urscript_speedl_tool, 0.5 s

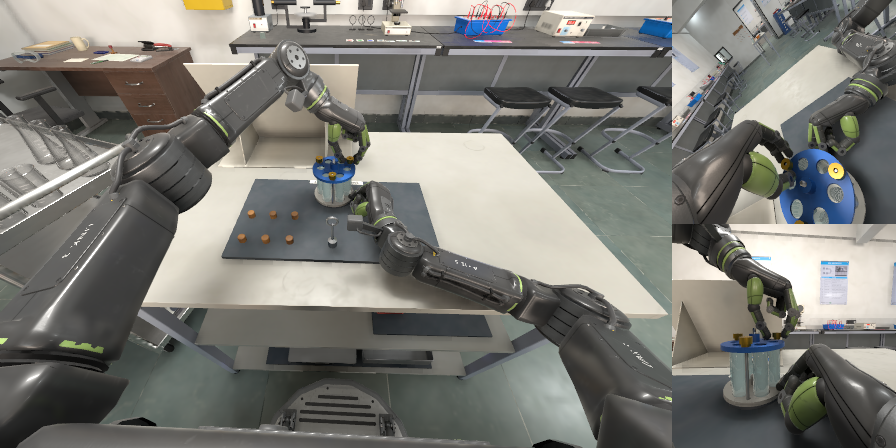R 42 399 451, -52 57 64, 35 -54 76, 0, tips 21 44 81, 17 51 125, 6 43 74, -10 41 66, -22 39 60. L 32 313 499, 9 100 -1, -100 9 -1, 17, tips 14 -31 124, 24 -63 125, 6 -63 126, -10 -43 56, -22 -41 51. Base. Head 2 48. Camera 1275, 0 74 67, 100 0 0

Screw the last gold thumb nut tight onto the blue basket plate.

speedl(in_tool([0.000, 0.000, 0.000, 0.00, 0.00, 0.00]), a=5) # right
rq_move(254) # right
set_thumb([0.000, 0.000, 0.000]) # right
set_index([0.000, 0.000, 0.000]) # right
set_middle([0.000, 0.000, 0.000]) # right
set_ring([0.000, 0.000, 0.000]) # right
set_little([0.000, 0.000, 0.000]) # right
speedl(in_tool([0.000, -0.005, 0.000, -0.01, -0.12, -1.30]), a=5) # left
rq_move(204) # left
set_thumb([0.000, 0.000, 0.000]) # left
set_index([0.000, -0.002, 0.000]) # left
set_middle([0.000, -0.002, 0.001]) # left
set_ring([0.000, 0.002, 0.008]) # left
set_little([-0.001, 0.004, 0.011]) # left
set_base([0.000, 0.000, 0.000])
set_head([0.00, 0.00])
